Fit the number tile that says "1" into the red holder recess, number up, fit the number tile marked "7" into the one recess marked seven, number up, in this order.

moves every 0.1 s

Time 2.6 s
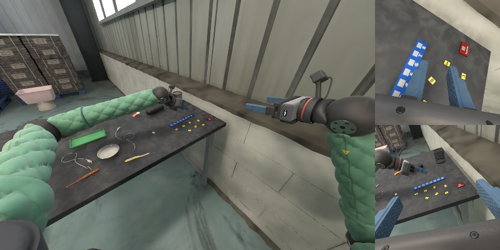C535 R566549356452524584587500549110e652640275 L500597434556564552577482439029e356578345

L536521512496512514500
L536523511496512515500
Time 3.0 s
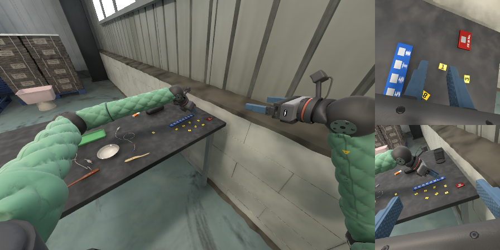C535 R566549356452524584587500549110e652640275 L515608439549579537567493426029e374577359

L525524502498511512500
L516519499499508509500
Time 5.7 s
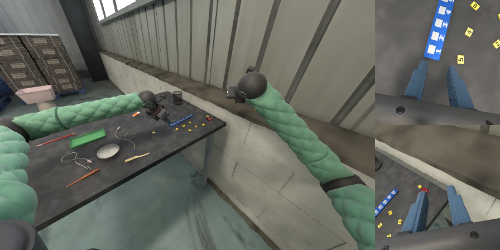C535 R560564404511554584599500487029e643608312 L468611413534587537574500433029e340569329

R493520540491517502500e494450527 L457507479499495501500
R492522539491517503500e488451528 L465509482500496501500
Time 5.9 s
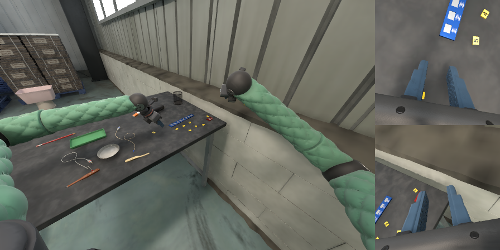C535 R558568413521559578597500475029e643597318 L458613409532587538577500436029e334567321

R491523537492517503500e484453527 L475509487500498501500
R492525537492518504500e479455527 L482508491499498500500
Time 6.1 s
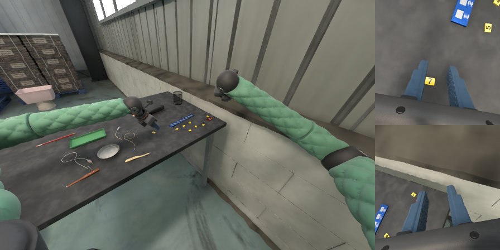C535 R556574422529564571593500463029e640587323 L452615406531587539578500437029e330567315

R491526536492518505500e474457527 L492504495
R490527534492517505500e470460526 L498501497
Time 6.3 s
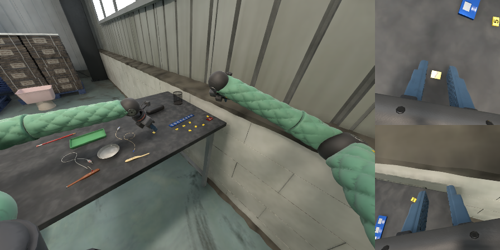C535 R555578428535568565588500453029e635577328 L450617405531587538579499438029e329566313

R489529532492517506500e466463525
R488530531493517506500e462468524
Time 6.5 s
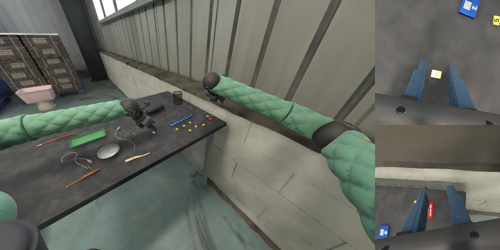C535 R551586437541574554580500440029e629568333 L450617404531587538578499438029e329566312

R488531529494517507500e457488523
R488533527494518507500e451510522
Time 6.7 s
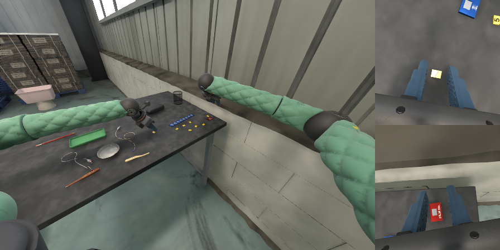C535 R550591442544577547574500432029e621564338 L450617404531587538578499438029e329566313

R487537524494518508500
R486539520495517508500
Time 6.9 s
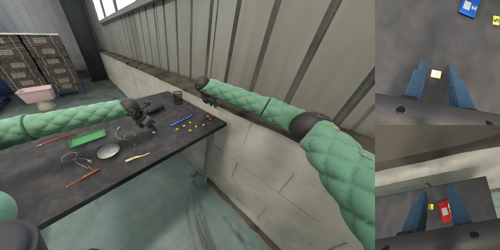C535 R547598448545581537564500423029e612568341 L450617404531587538578499438029e329566313

R488535514496515507500
R490531507497513506500
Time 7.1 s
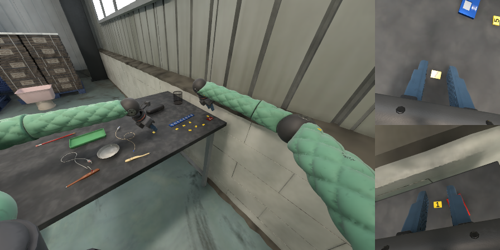C535 R543608453545585527551500414029e604572343 L450617404531587538578499438029e329566312

R494524502498509505500
R496518499499506504500
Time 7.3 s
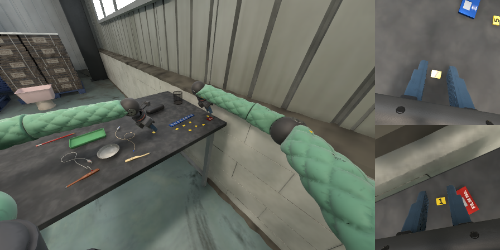C535 R542613453544587522546500411029e600575344 L450617404531587538578499438029e329566312

R499508498500504502500
R499502498 L501498499
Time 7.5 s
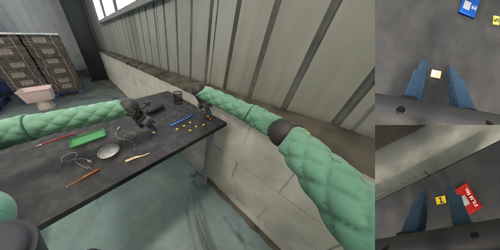C535 R542617453543588520542500409029e599577344 L450617404531587538578499438029e329566312

R500499499500500500500
hold
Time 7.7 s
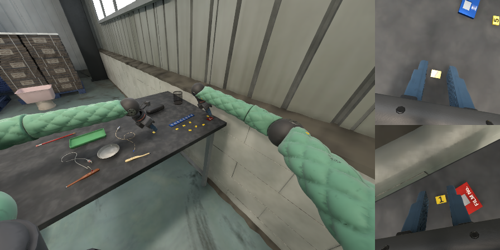C535 R541617453543588520541500409029e599577344 L450617404531587538578499438029e329566312

R500498498
hold
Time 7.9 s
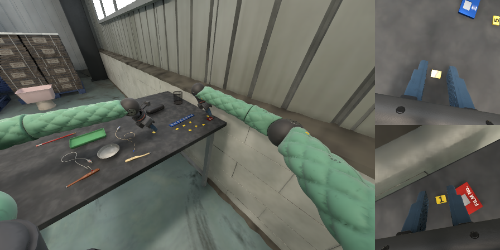C535 R541617453543588520542500409029e599577344 L450617404531587538578499438029e329566312

hold
R501498499 L502498499
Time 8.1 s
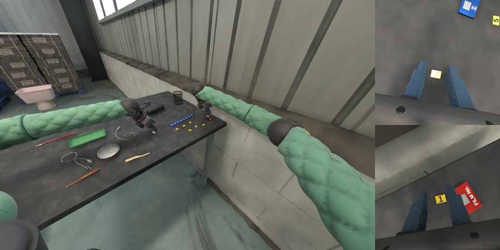C535 R541617453543588520542500409029e599577344 L450617404531587538578499438029e329566312

hold
hold
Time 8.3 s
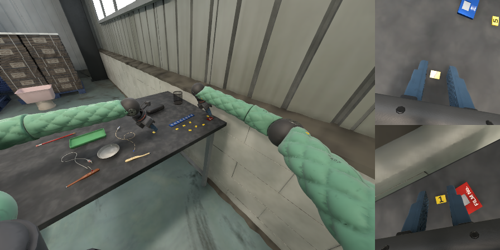C535 R541617453543588520542500409029e599577344 L451617404531587538578499438029e329566313

hold
R499501498500499500492 L501498498
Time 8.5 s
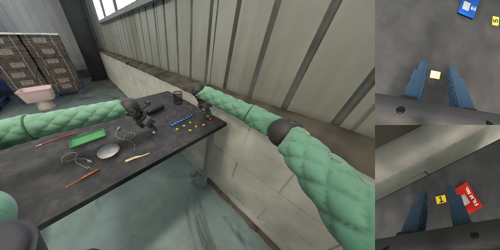C535 R541617453543588520542500409029e599577344 L451617404531587538578499438029e329566313

R498504497500498500500
R499504498500498500500
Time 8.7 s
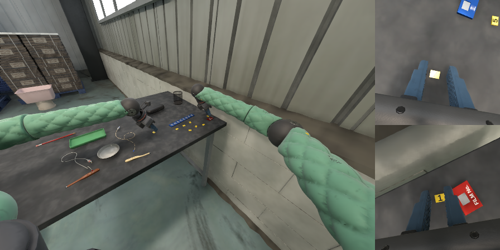C535 R541618453543588520543500410021e599577344 L451617404531587538578499438029e329566313

R500502499
R501500499
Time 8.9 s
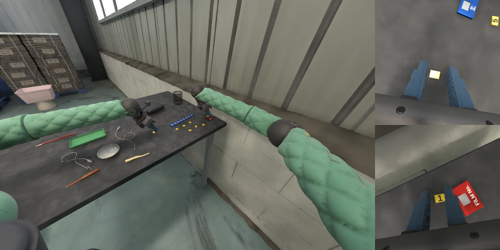C535 R541619453542588521544500410021e599578344 L451617404531587538578499438029e329566313

hold
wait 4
R501497498
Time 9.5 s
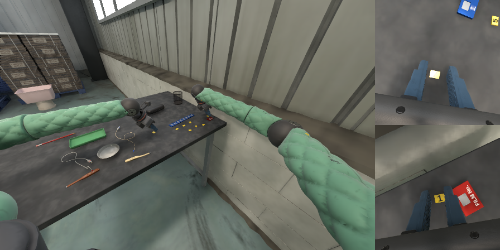C535 R541619453542588521544500410021e599578344 L451617404531587538578499438029e329566313

R501496497
hold
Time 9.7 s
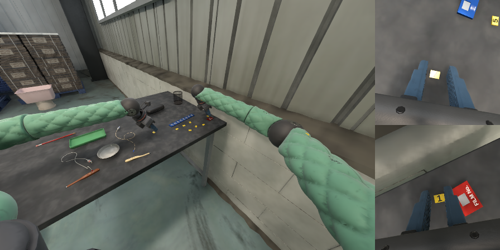C535 R541619453542588521544500410021e599578344 L451617404531587538578499438029e329566313

hold
hold
R500500500
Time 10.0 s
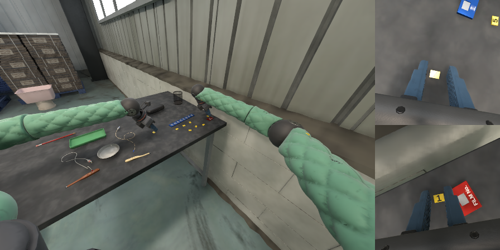C535 R541618453542588521544500410021e599578344 L451617404531587538578499438029e329566313

R500502500
R500502499
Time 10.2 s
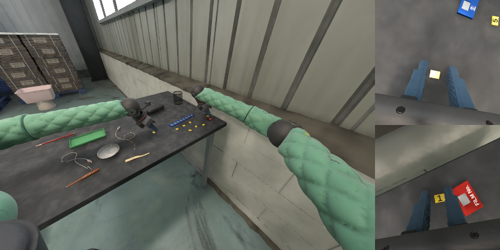C535 R541619453542588521544500410021e599578344 L451617404531587538578499438029e329566313

R500502499
R500501499
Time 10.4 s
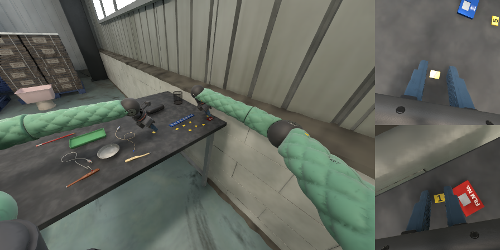C535 R541620453542588521544500410021e599578344 L451617404531587538578499438029e329566313

R501501499
R501500498
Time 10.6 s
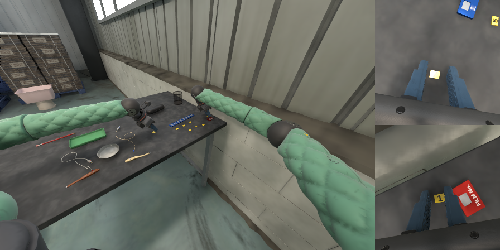C535 R541621453542588521544500410021e599579344 L451617404531587538578499438029e329566313

R501500498
hold
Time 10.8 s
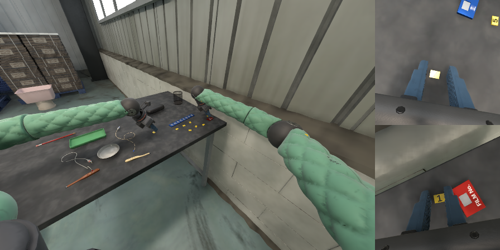C535 R541621453543588521544500410021e599579344 L451617404531587538578499438029e329566313

hold
R501499499500500500489
hold
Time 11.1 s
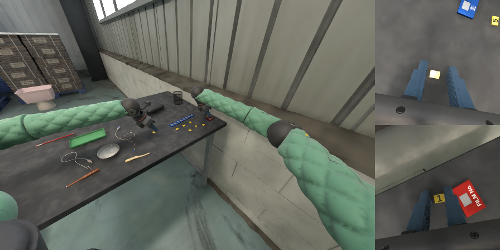C535 R541621453543588521544500410015e599579344 L451617404531587538578499438029e329566313

hold
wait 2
R500499499500500501493
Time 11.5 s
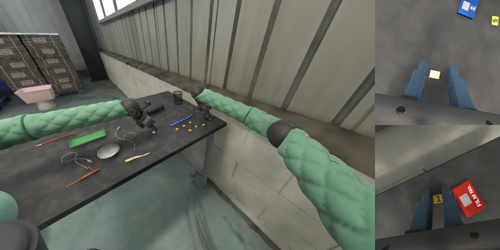C535 R541621453542588521544500410015e599579344 L451617404531587538578499438029e329566313

hold
hold
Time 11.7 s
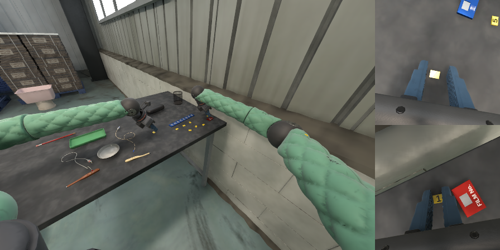C535 R541621453542588520544500410015e599579344 L451616404531587538578499438029e329566313

R501494498
R501490498500499500500
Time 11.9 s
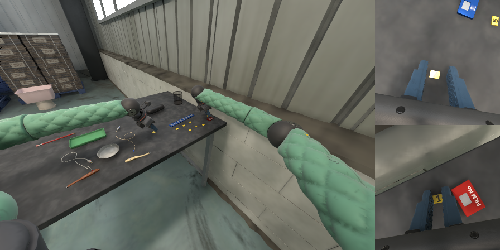C535 R541620453542588521544500410015e599579344 L451617404531587538578499438029e329566313

R501488499500496500500
R500489499500492500500
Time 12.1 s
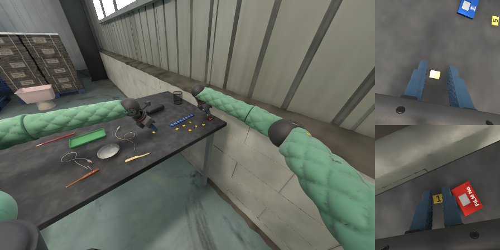C535 R541618453541588522548500412015e600577344 L451617404531587538578499438029e329566313

R501490498500487500500
R502492497500484500500
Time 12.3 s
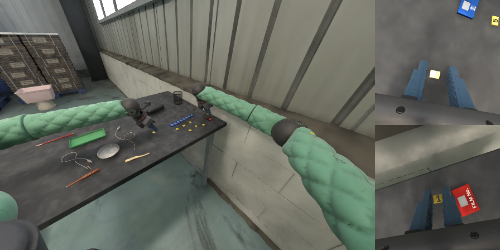C535 R541616453540588525554500416015e602576343 L451617404531587538578499438029e329566313

R502492497500482500500
R501492497500481500500
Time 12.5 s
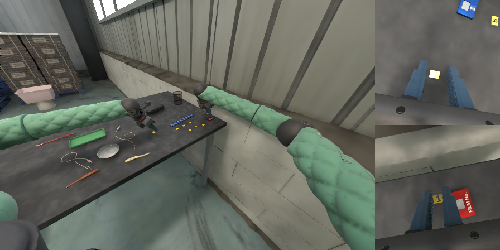C535 R541614453535588531567500426015e606576342 L451616404531587538578499438029e329566313

R501493496500481501500
R501494496500481501500
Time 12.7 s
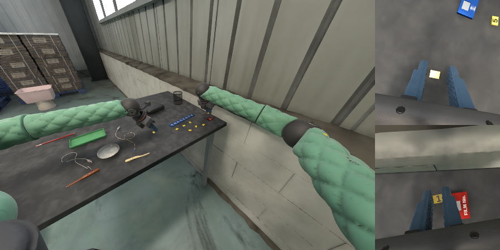C535 R541613452530588536577500436015e611575341 L451617404531587538578499438029e329566313

R502494495500481500500
R503494494500482500500
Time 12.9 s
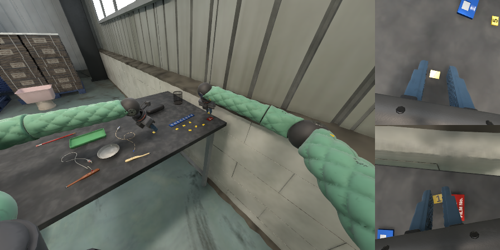C535 R541612451525588540585500448015e615575339 L451617404531587538578499438029e329566313

R503495494500482501500
R503496494500481501500
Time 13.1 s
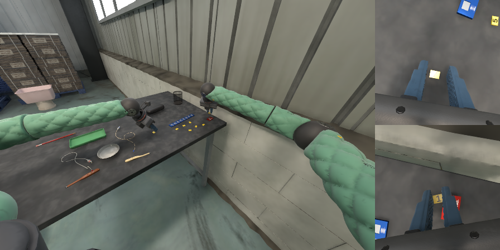C535 R542612450519588543592500460015e620575337 L451617404531587538578499438029e329566313

R502496494500481500500
R502497493500482500500
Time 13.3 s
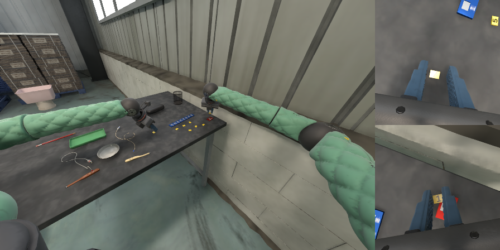C535 R542611449513588545596500474015e623575335 L451617404531587538578499438029e329566313

R502497492500482500500
R503498493500482500500
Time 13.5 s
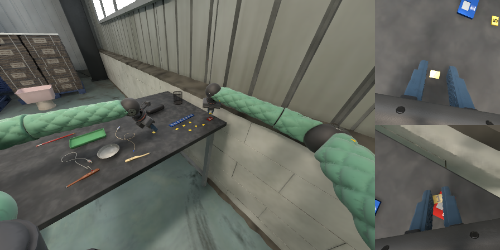C535 R542611448507588547599499487015e627575333 L451617404531587538578499438029e329566313

R502498493500481501500
R503499493500481501500
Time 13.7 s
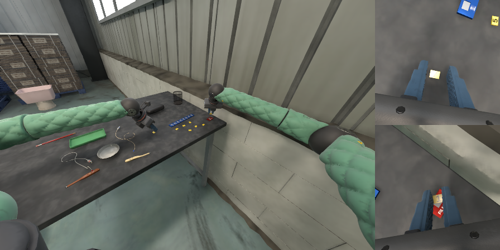C535 R543611446500588547600500501015e631576331 L451617404531587538578499438029e329566313

R503499492500481501500
R503500492500482500500
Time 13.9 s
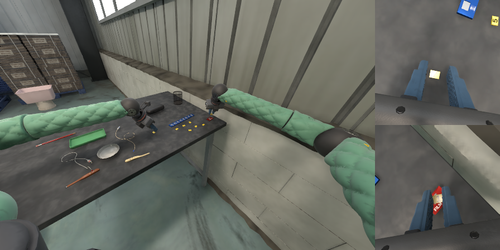C535 R543611445493588546599500515015e634576329 L451617404531587538578499438029e329566313

R502500493500482500500
R502500493500482500500
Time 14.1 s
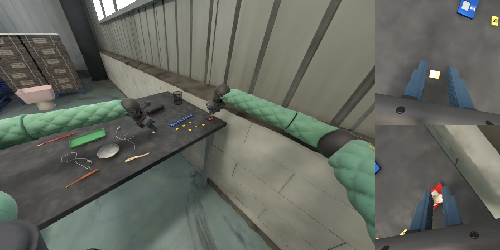C535 R544612444487588545596500528015e636577327 L450617404531587538578499438029e329566313

R503501493500482501500
R502502492500481501500
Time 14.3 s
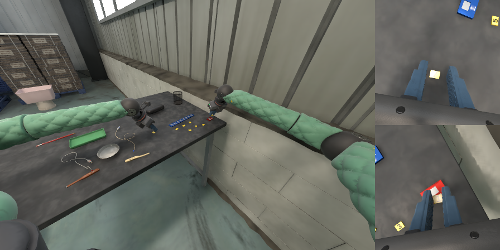C535 R544612442481588543591500541015e639578326 L451617404531587538578499438029e329566313

R502502492500481500500
R502502493500482500500
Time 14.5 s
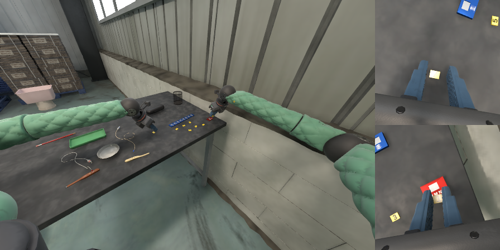C535 R544613441475588540584500554015e640579324 L450617404531587538578499438029e329566313

R502502494500484500500
R501502495500486500500
